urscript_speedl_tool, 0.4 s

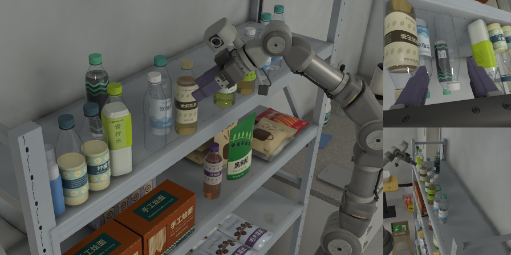R 37 571 1118, -76 64 9, -12 0 -99, 63. Camera 2520, 1 52 85, 100 -3 0

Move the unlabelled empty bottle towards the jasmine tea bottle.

speedl(in_tool([-0.053, 0.002, -0.045, 0.00, 0.00, 0.00]), a=5)
rq_move(85)
